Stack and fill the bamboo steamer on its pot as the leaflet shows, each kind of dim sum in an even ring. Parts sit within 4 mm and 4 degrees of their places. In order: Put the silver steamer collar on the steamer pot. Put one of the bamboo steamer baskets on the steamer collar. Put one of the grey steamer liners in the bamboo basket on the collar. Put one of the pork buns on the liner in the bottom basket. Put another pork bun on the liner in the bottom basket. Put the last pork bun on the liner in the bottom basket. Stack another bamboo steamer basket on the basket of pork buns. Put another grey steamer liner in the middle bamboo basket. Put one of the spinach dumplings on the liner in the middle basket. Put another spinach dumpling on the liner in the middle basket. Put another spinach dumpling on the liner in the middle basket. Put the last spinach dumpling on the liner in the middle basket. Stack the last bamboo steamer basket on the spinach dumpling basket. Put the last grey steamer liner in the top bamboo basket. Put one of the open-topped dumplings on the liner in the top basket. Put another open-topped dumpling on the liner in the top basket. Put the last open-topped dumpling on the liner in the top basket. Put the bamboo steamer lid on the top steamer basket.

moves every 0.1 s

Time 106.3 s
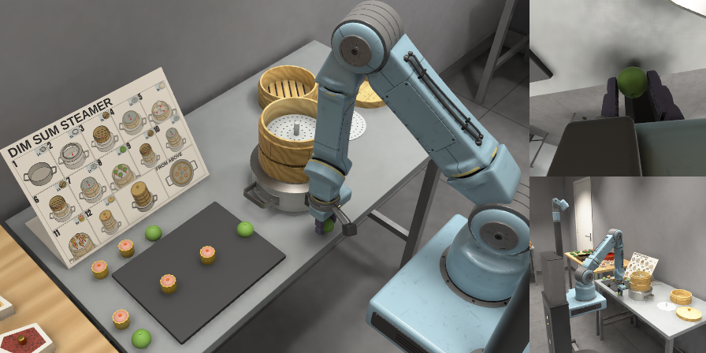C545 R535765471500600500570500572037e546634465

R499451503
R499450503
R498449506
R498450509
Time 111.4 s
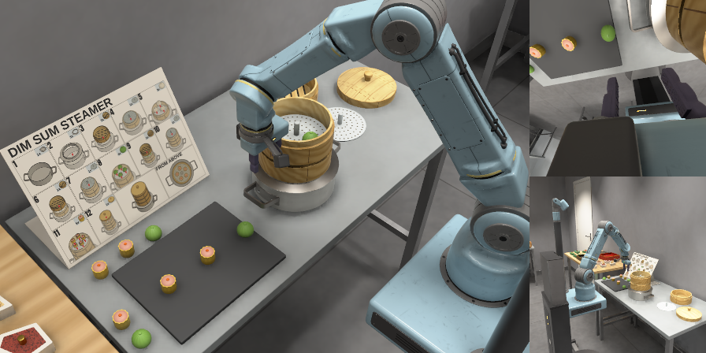C545 R497724473500600500570500572055e557620450

R485547483
R487550485
R490553488
R491553490
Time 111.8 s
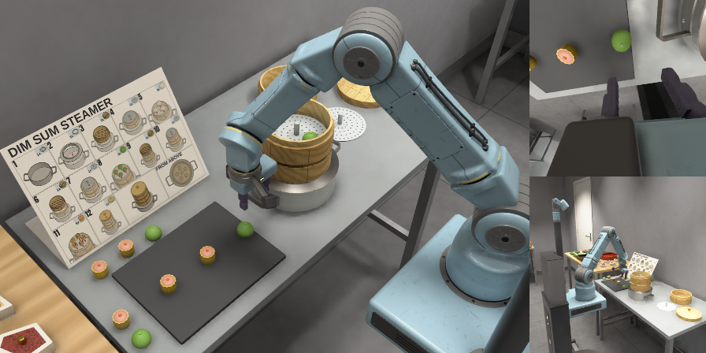C545 R492746467500600500570500572055e543631451

R494543493
R497533496
R499520498
R499510499
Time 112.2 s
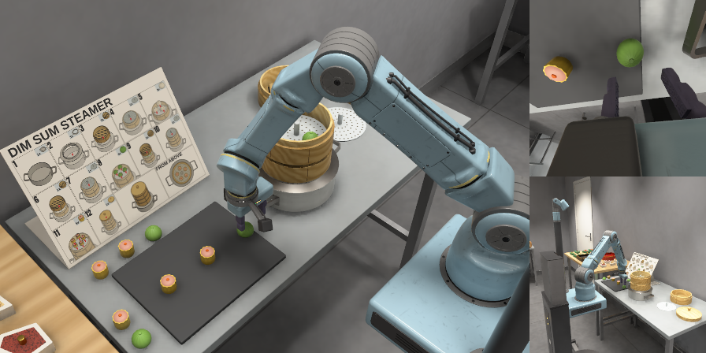C545 R491758466500600500569500572055e535641452

R499504499
hold
hold
hold
R496509505
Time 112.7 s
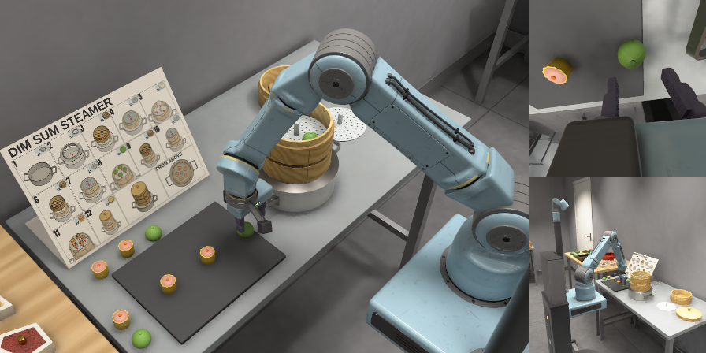C545 R490759465500600500569500572055e534641452

R493517509
R493521508500501499500
R497519504
R499515501
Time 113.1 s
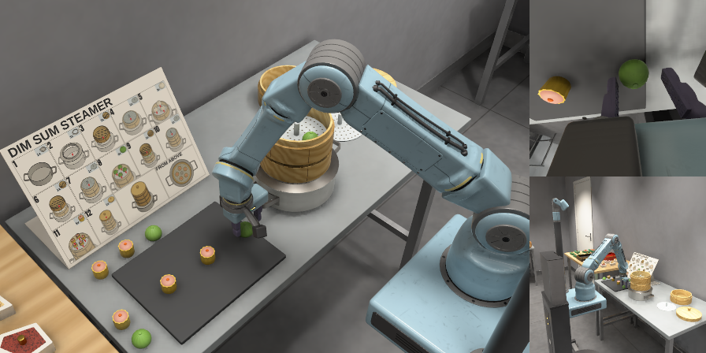C545 R488767468501600500570499571055e530649455

R500510501500500500490
R501505500
R501501501
R501500501
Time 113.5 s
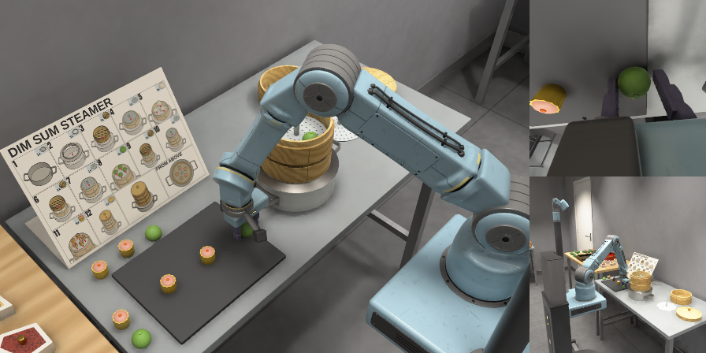C545 R488770469501600500570499571045e529651456

hold
R500500500500500500495
hold
hold
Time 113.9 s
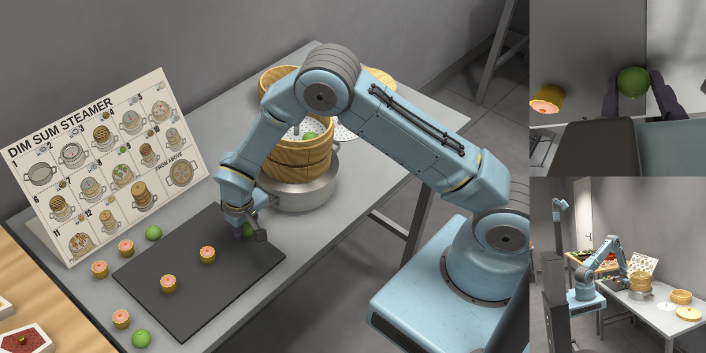C545 R488770469501600500570499571040e529650456

hold
R500500500500500501497
hold
R500500500500500500500
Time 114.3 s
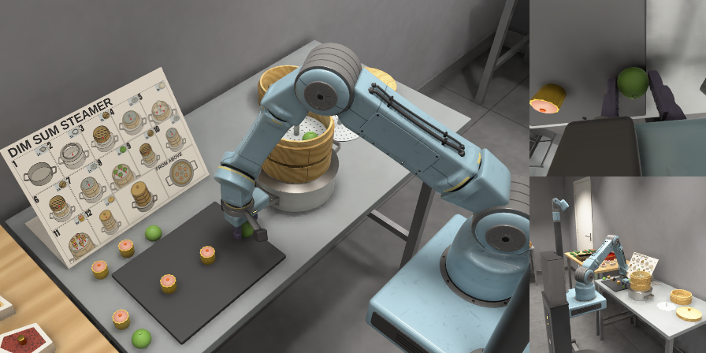C545 R488770469500600500570500571038e529650456

hold
hold
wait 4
R500492500
R500482500
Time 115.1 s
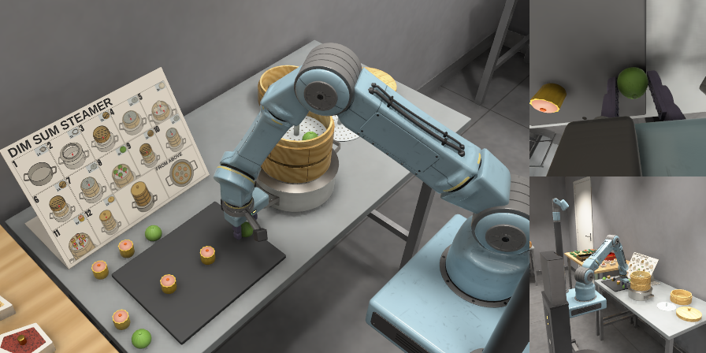C545 R488770469501600500570500571037e529649456

R501468502
R501458504
R502451505
R502450506
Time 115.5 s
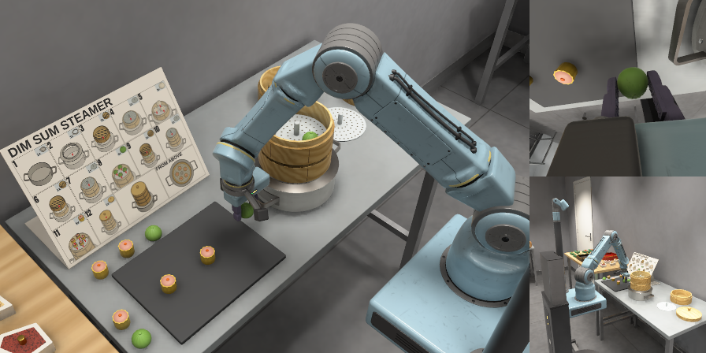C545 R489752470500600500570500571037e537638454

R504451511
R506454516
R508455520500499500500
R509455523
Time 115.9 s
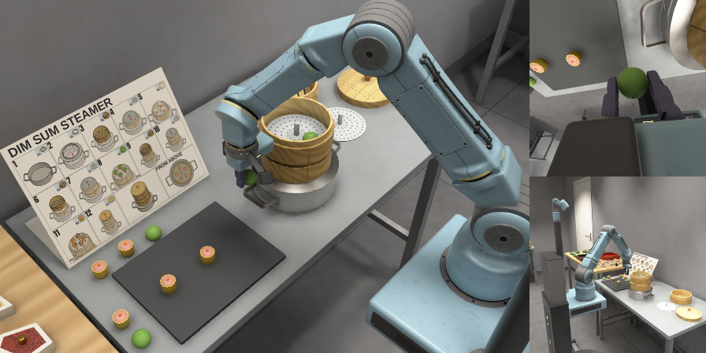C545 R491734475500600500570500571037e548627453

R510460525
R512466529
R515476535
R518485542500500499500
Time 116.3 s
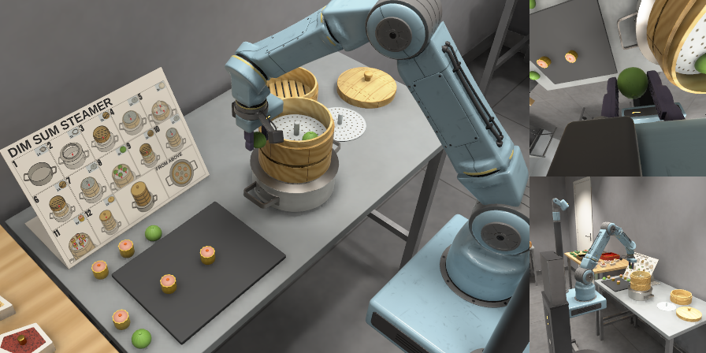C545 R497716489500600500569500572037e557622457

R519489547
R520491546
R519496544
R518502541501500500500
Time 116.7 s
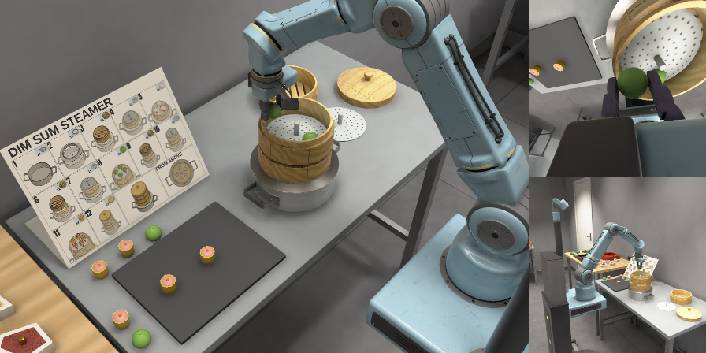C545 R505712509501600500570500572037e561623466

R514507532
R510508522
R506507513
R502504506
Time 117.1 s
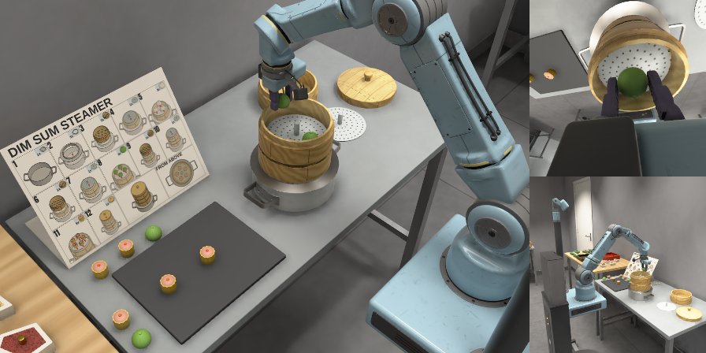C545 R509716519501600500570499572037e561626472

R501502503
hold
hold
hold
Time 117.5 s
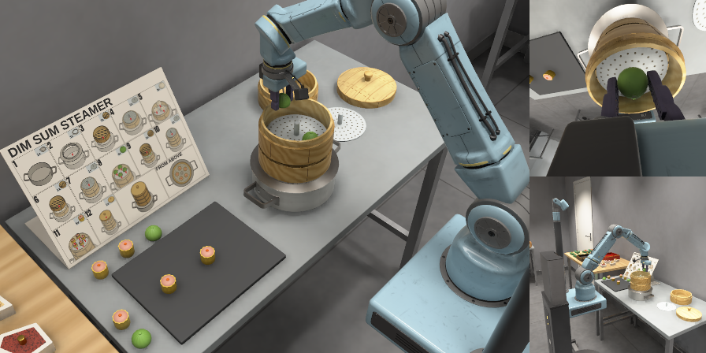C545 R509716520501600500570499572037e561626472

R500509499
R501520498
R501527498
R501528499
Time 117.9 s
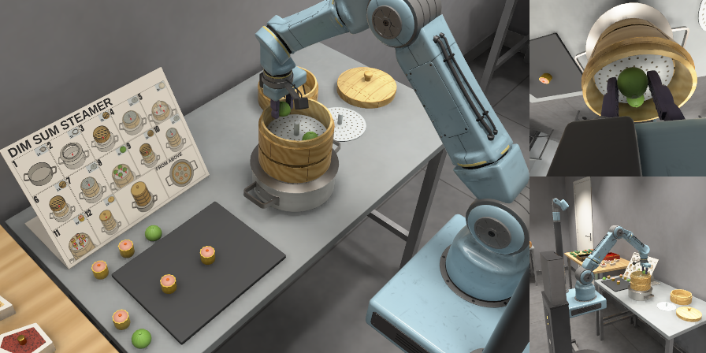C545 R510724520501600500569499572037e559629474

R501522500
R501516500
R500510500
R499507500
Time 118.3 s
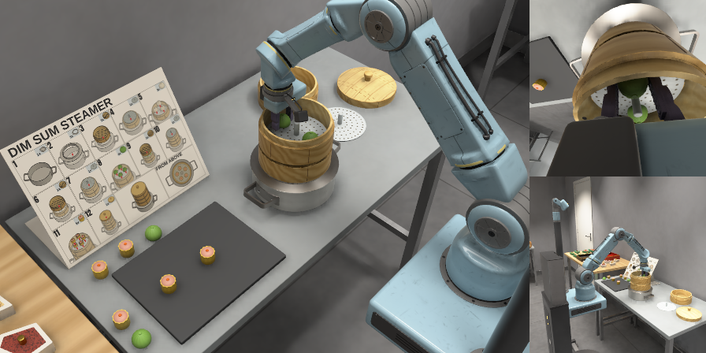C545 R510731520501600500569499572037e557632476

R500504500
R500502500500500500510
R500500500
hold
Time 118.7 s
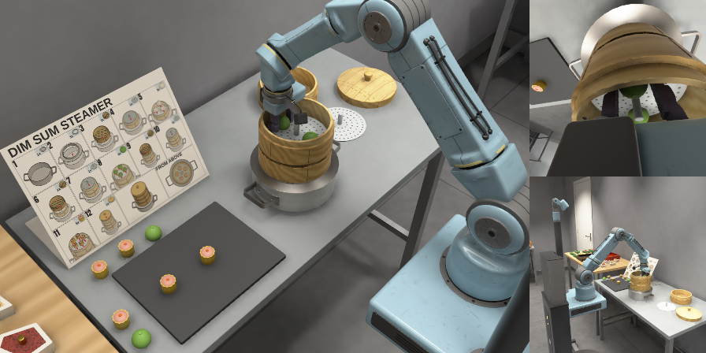C545 R510732520501600500570499572044e557632476

hold
hold
R499499499
R498497498
R499487498
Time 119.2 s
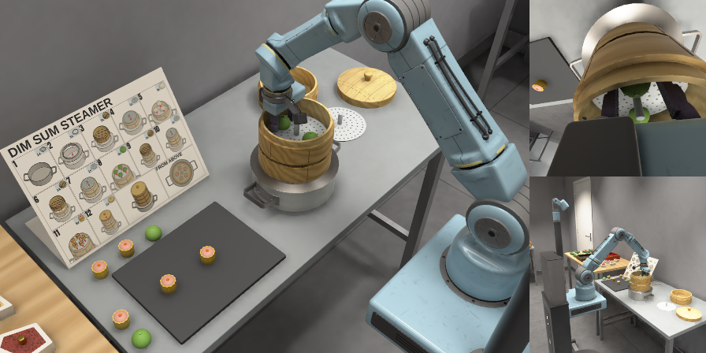C545 R509732519501600500569499572047e557632476

R500475500
R499462500
R496455498500499500508
R489458492499497500500
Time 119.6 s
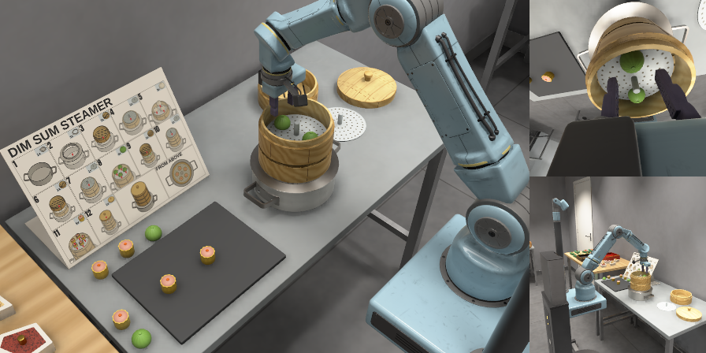C545 R509717519501600501569499572048e561626471

R481466485499495500500
R472482479500492500500
R467497475500490500500
R464512473500490500500
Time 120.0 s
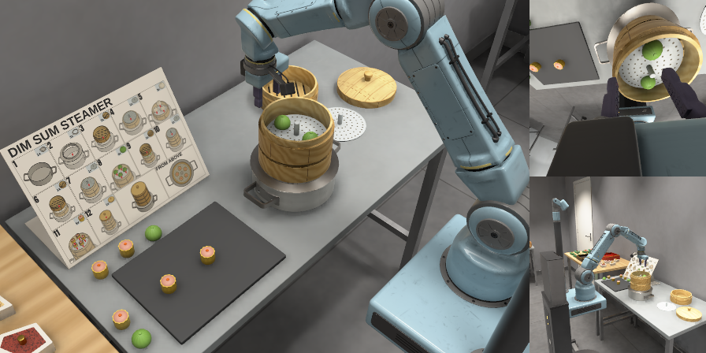C545 R498708510501600500561500579055e558625467

R463523471500489500500
R464528472500489500500
R464529473500490500500
R465531474500491500500
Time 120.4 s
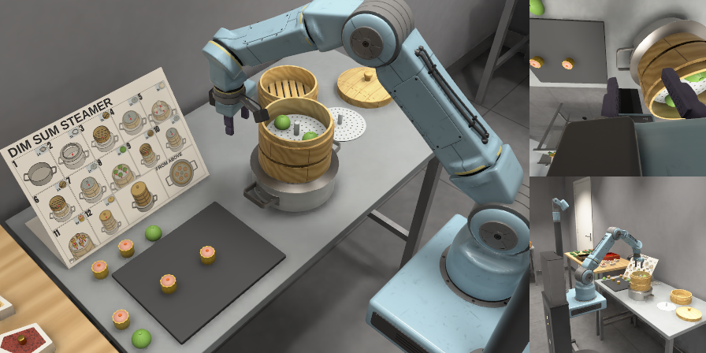C545 R482719498501600500547499588055e547633465

R467534474500491501500
R468535475500491501500
R469534475500491500500
R468535475500490500500
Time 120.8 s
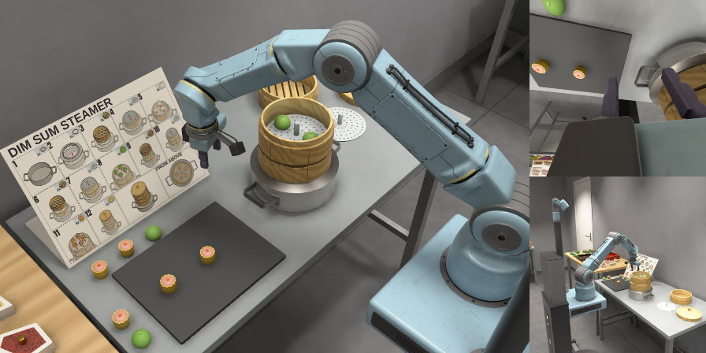C545 R470732488501600500536499593055e535645462

R467535475500490501500
R468535476500491501500
R468535476500491500500
R468535475500491500500
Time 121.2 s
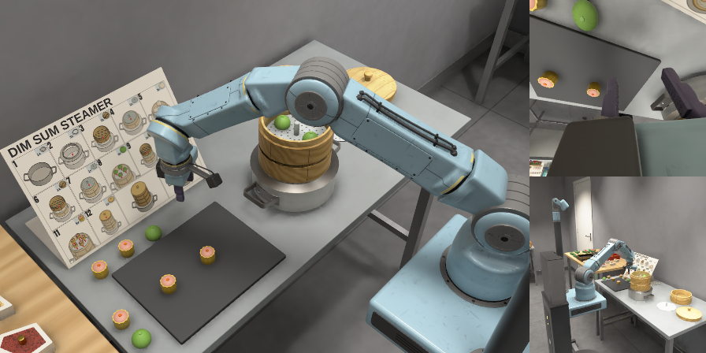C545 R454749476501600500520499598055e524661458

R469533476500491500500
R475527481500493501500
R481521486500495501500
R489512492500497501500
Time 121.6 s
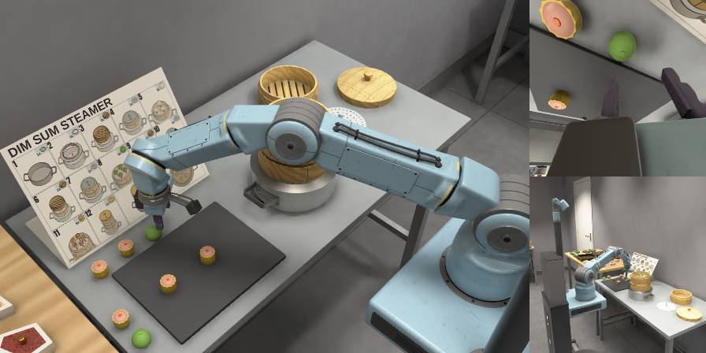C545 R443761467501600500509500600055e516679453

R494506496500498500500
R497502499
R499502499
hold
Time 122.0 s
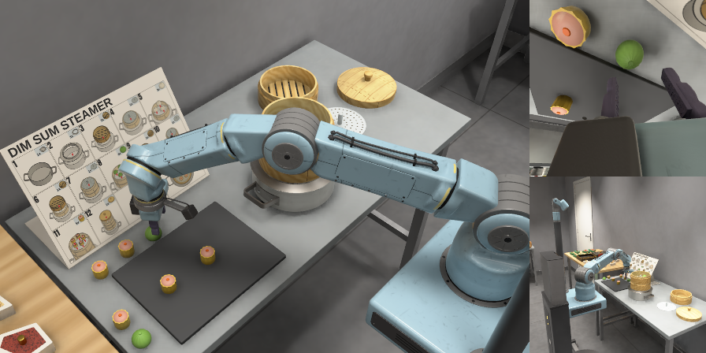C545 R441763466501600500507500600055e515682453

hold
hold
R493507501
R487515501
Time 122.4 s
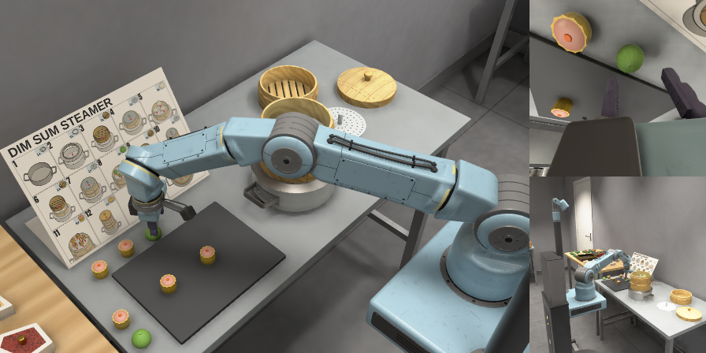C545 R439765466501600500507500600055e515684452

R489521500
R495519500
R498515500
R499510500500500501489
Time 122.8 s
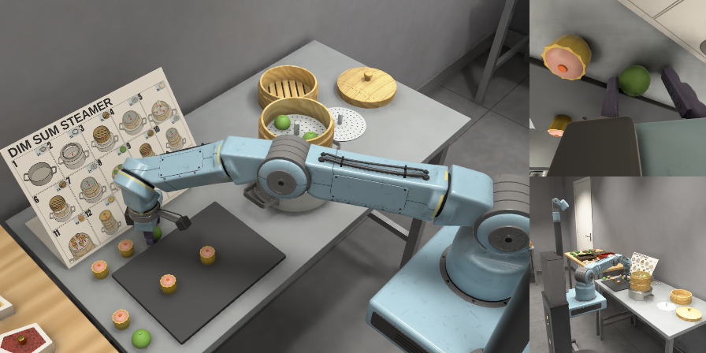C545 R437772465501600500507500600055e513697451

R500504501
R501502503
hold
hold
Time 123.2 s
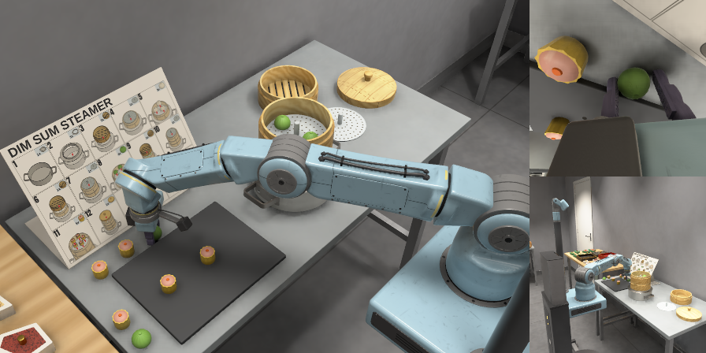C545 R437773466500600500507500600044e513697452

R500500500500500500495
hold
hold
hold
R500500500499500500497
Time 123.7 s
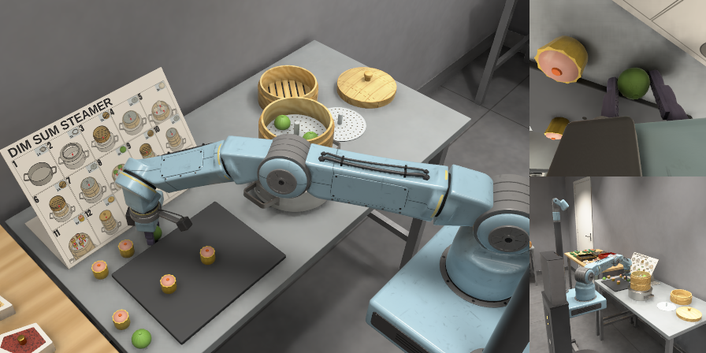C545 R437773466500600500507500600039e513697452

hold
hold
hold
hold
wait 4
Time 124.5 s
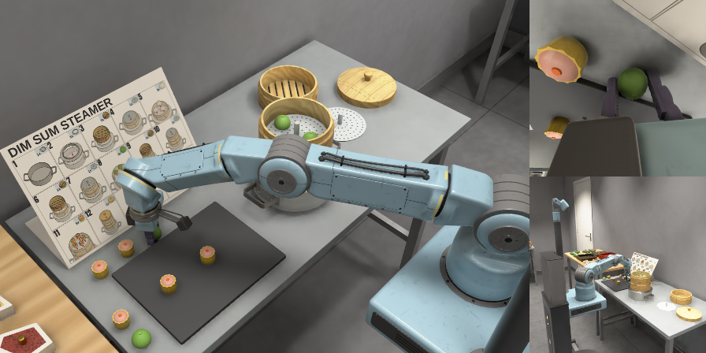C545 R437773466500600500507500600037e513697452

R500492500501500499500
R501482500
R508472503500498500500
R516466508500496500500
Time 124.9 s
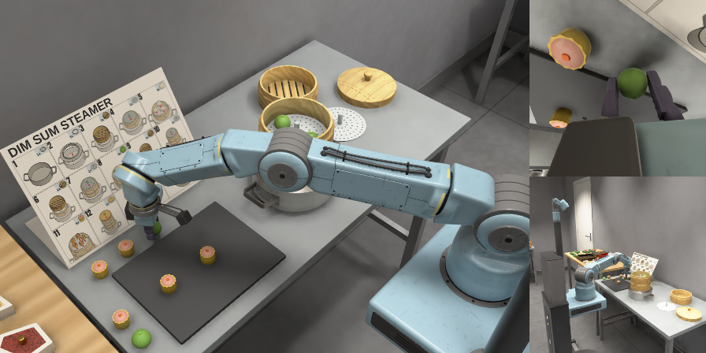C545 R438766467501600501506499600037e514690452

R526465512500494500500
R533467514500491500500
R538467517500490500500
R538467517500490500500
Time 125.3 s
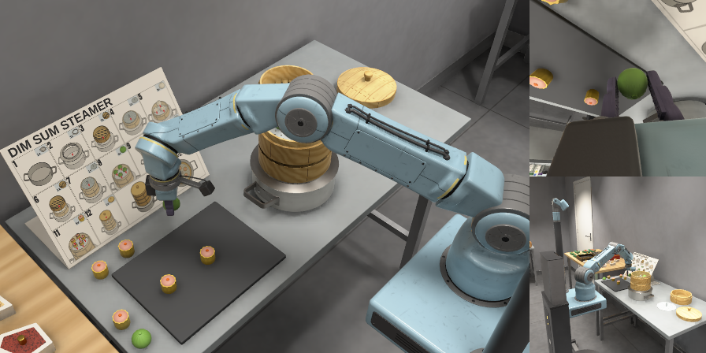C545 R450754472500600501496499600037e523664458

R539467518500490499500
R538468518500490499500
R538468517500490500500
R539467518500490500500
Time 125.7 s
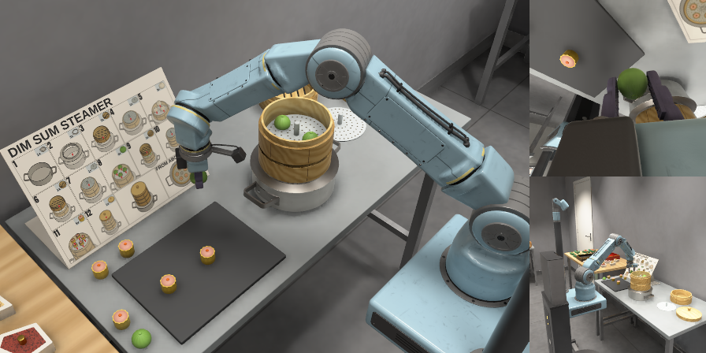C545 R466740480501600501481499598037e536645464

R539466518500490499500
R538468518500491499500
R537468517500491500500
R539467518500490500500
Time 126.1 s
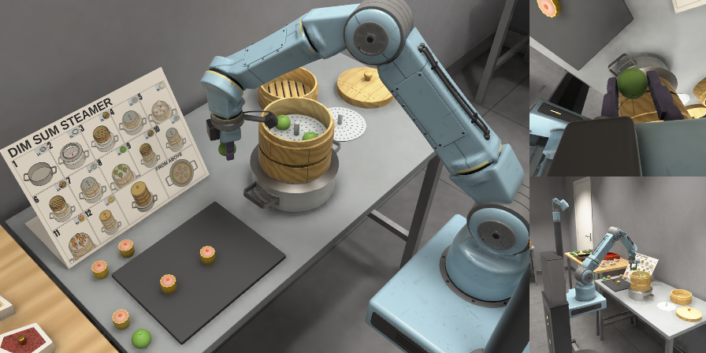C545 R485723489500600501465499594037e551631467

R539469518500490499500
R540473519499490499500
R541482519499490500500
R540493518500490500500
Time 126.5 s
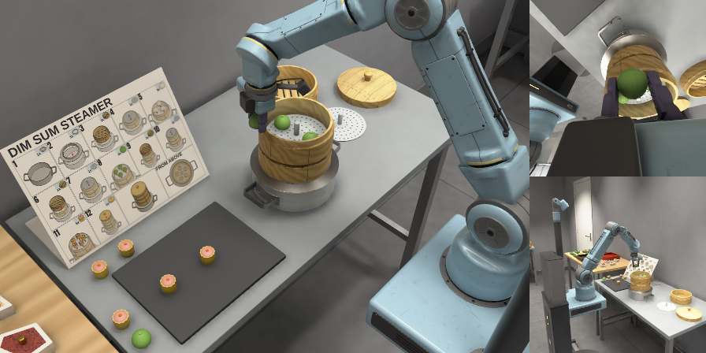C545 R503712497500600500452500587037e567621468

R533503516500491500500
R526509512500493500500
R516509508500496499500
R508505504500498499500
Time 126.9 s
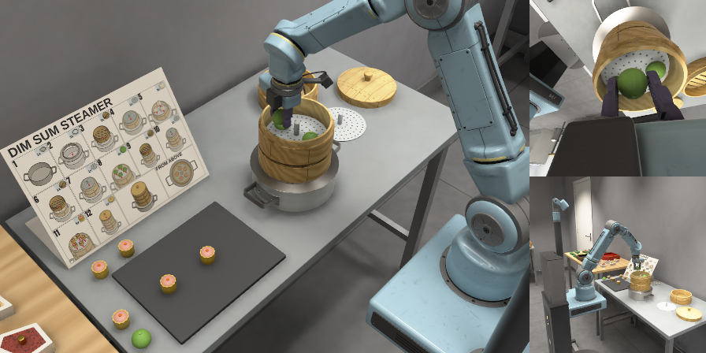C545 R515715503501600500442500582037e573619470

R503502502
R502501501
hold
hold
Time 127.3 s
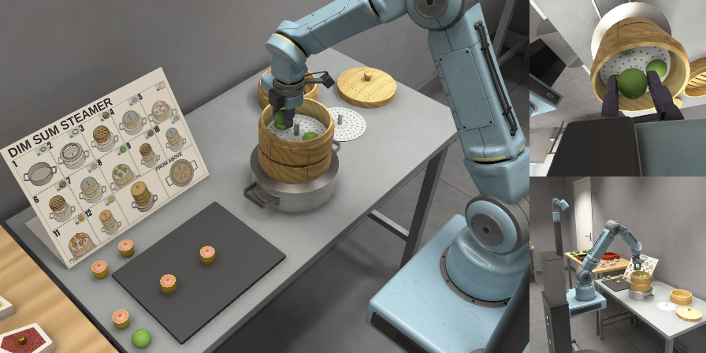C545 R515715503501600500442500581037e574619471

R503510500
R506520501500500501500
R505528501
R502529500
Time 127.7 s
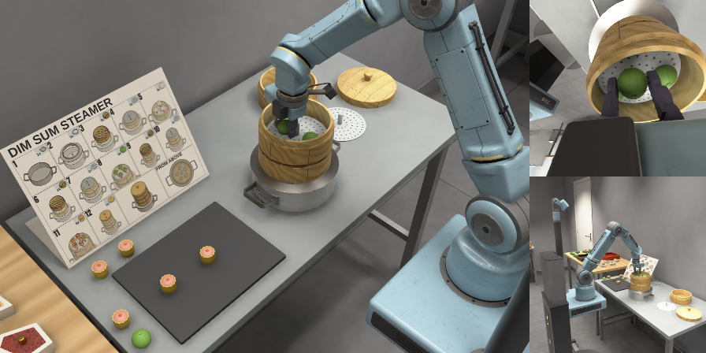C545 R517725504500600500442500581037e572621473

R499524500
R500517500
R501511500
R500507500
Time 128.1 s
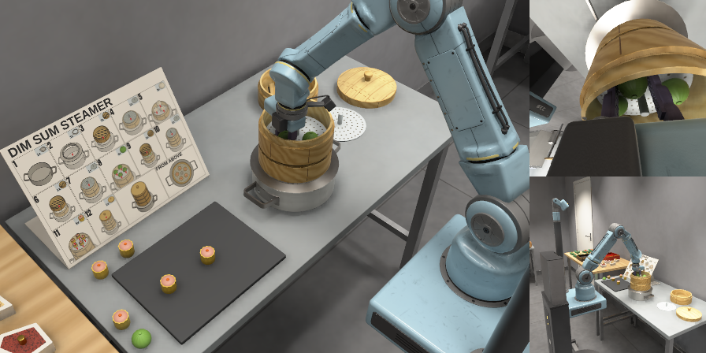C545 R517732504500600500442500581037e569624476

R500504500
R500502500500500500510
hold
hold
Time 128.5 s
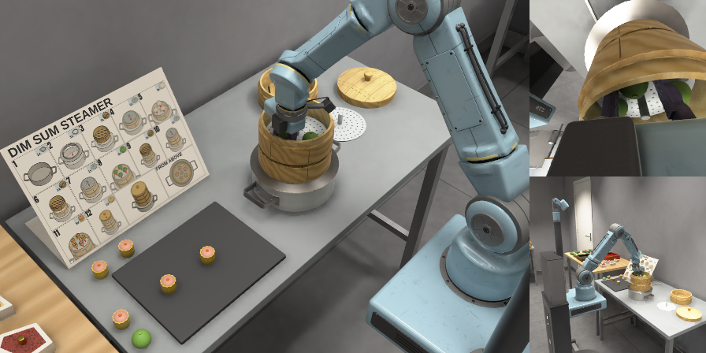C545 R517732504500600500442500581044e569625477

hold
hold
R500499499
R501496498
R501486498
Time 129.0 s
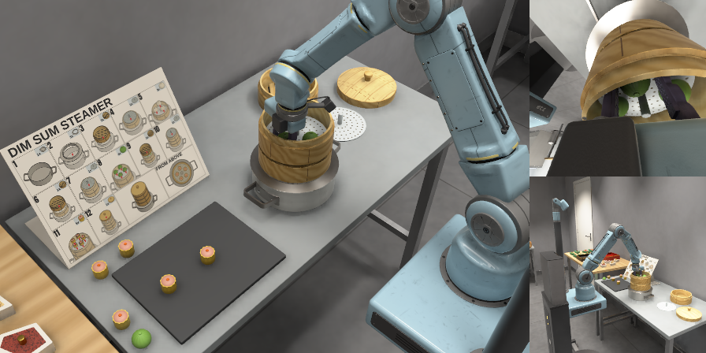C545 R517731503501600500442500581047e569624476

R501475499
R500461499
R498454497500499500508
R491458488500497500500
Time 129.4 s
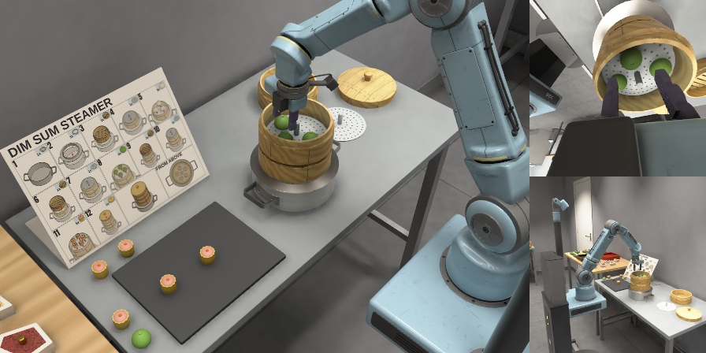C545 R517714502500600501441499581049e575618470

R484468478500494500500
R478484470500492499500
R474499466500491500500
R472514463500491500500
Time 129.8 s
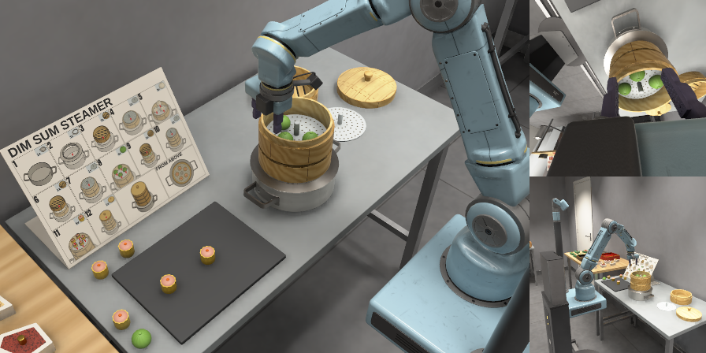C545 R507709489500600501432499573055e573616464

R472523461500490500500
R470526459500489500500
R471526461500490500500
R472526461499490500500
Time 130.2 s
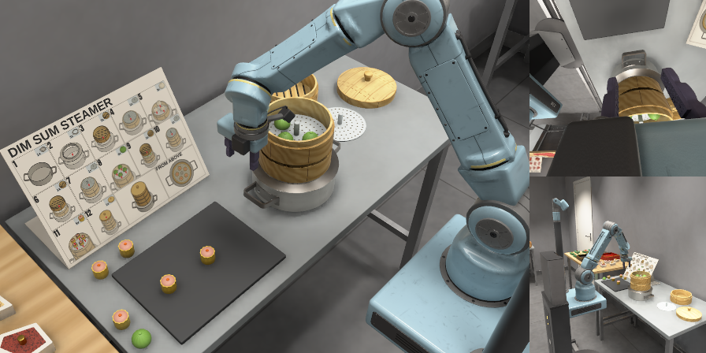C545 R495720471501600501421500561055e561621462

R472526461500490500500
R471526461500490500500
R470526460500490500500
R472525461500490500500
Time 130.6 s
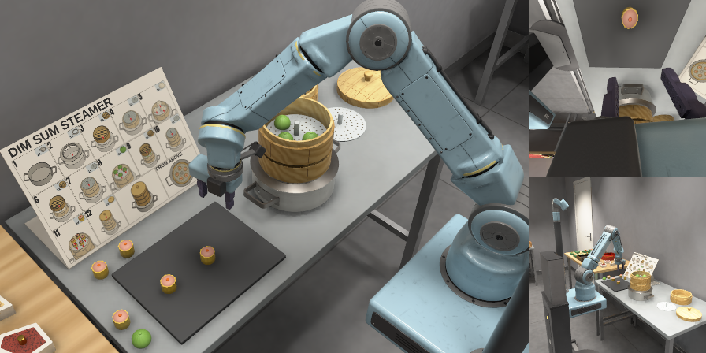C545 R484730456501600501414500550055e548629458

R472526461500490501500
R471526461500490501500
R472525462500490500500
R472526460499490500500
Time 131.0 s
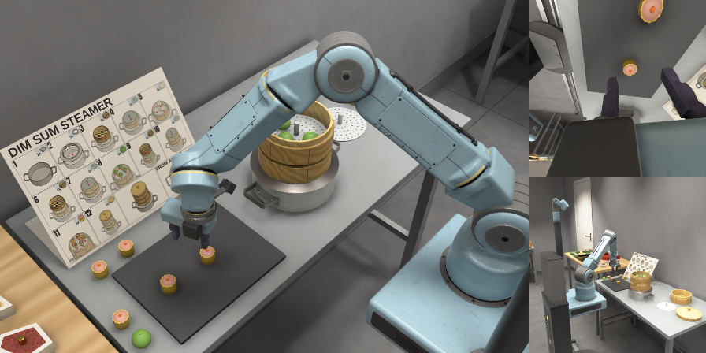C545 R470743437501600501406501534055e534641451

R472526461500490501500
R471526461500490501500
R472525462500490500500
R472526462500490500500
